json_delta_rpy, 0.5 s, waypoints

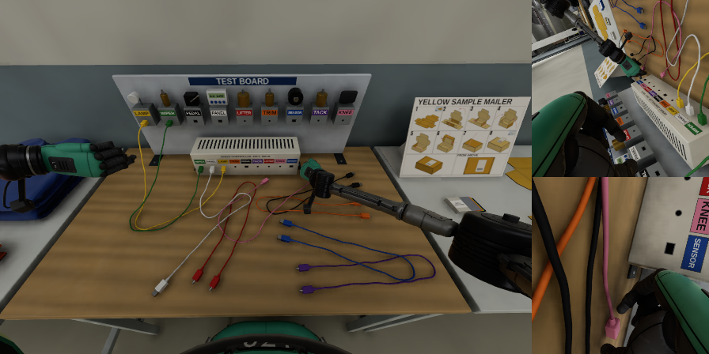R 640 -205 14, 53 -60 -60, 71 70 -7, 25, tips 15 19 125, 15 74 126, 7 44 74, -10 40 66, -21 38 58. L 488 366 244, 88 -29 -37, 33 94 6, 12, tips 16 -28 124, 15 -66 125, 7 -43 74, -10 -40 66, -22 -39 59. Base. Head 0 43. Camera 110 0 565, 69 0 -73, 0 -100 0

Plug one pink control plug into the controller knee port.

{"right": {"position": {"x": -8.6, "y": 8.2, "z": 40.0}, "rotation": {"roll": 0.0, "pitch": 0.4, "yaw": 0.1}, "thumb": {"thumb_x": -0.7, "thumb_y": 0.5, "thumb_z": -0.4}, "index": {"index_x": -0.1, "index_y": -0.3, "index_z": -0.5}, "middle": {"middle_x": 0.0, "middle_y": 0.1, "middle_z": 0.1}, "ring": {"ring_x": 0.0, "ring_y": 0.0, "ring_z": 0.3}, "little": {"little_x": 0.2, "little_y": 0.9, "little_z": 0.6}}, "left": {"position": {"x": -0.1, "y": 0.0, "z": 0.1}, "thumb": {"thumb_x": 0.2, "thumb_y": 0.0, "thumb_z": 0.0}, "index": {"index_x": 0.3, "index_y": -0.5, "index_z": -0.7}, "middle": {"middle_x": 0.0, "middle_y": -0.1, "middle_z": 0.2}, "ring": {"ring_x": 0.0, "ring_y": 0.1, "ring_z": 0.0}, "little": {"little_x": 0.2, "little_y": 0.0, "little_z": -0.3}}}
